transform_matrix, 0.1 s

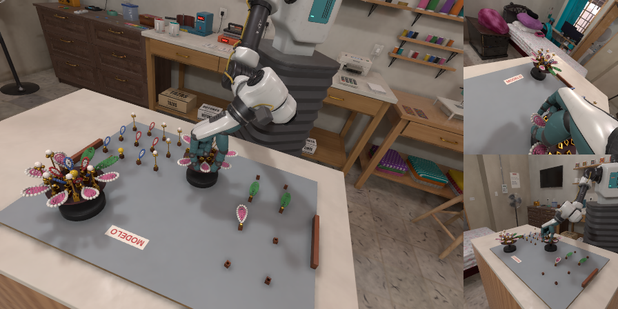R 450 -480 108, 15 -7 -99, -26 -96 3, 13, tips 15 26 124, 15 64 126, 6 44 71, -10 41 63, -21 39 57. Base. Camera 852 -617 475, -71 36 -60, 33 93 16
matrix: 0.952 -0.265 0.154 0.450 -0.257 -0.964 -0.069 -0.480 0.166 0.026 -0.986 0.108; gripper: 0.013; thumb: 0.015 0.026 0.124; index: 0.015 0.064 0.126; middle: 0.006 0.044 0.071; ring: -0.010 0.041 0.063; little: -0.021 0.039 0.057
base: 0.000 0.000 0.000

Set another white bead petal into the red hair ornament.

matrix: 0.952 -0.265 0.153 0.450 -0.257 -0.964 -0.069 -0.480 0.166 0.026 -0.986 0.108; gripper: 0.011; index: 0.015 0.063 0.126; middle: 0.006 0.044 0.070; ring: -0.010 0.041 0.062
